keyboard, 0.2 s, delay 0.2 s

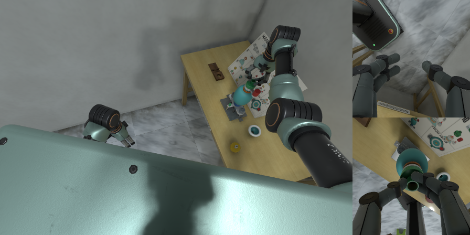R 376 608 477, 0 100 0, 86 0 -51, 9, tips 0 -14 144, 12 8 145, -12 16 147. L -231 686 208, 0 100 0, -65 0 76, 36, tips 0 27 145, 12 -27 147, -12 -26 146. Base. Camera 1605, 0 91 41, 100 0 0

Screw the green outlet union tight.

R> d1 r1 e21 x9
